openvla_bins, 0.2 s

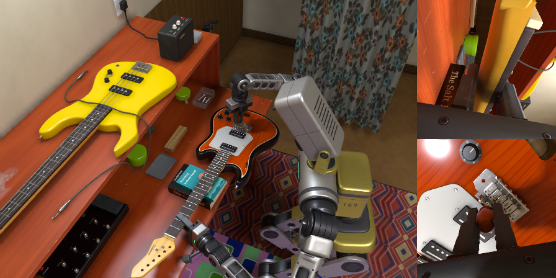R 132 -87 1806, 0 72 69, 86 -36 36, 17. L -104 294 1486, -68 -51 52, 1 -72 -70, 22. Base. Camera 1368, -3 -68 -73

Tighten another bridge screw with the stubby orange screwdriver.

128 129 128 128 62 64 23 128 128 128 128 128 128 0 128 128 128
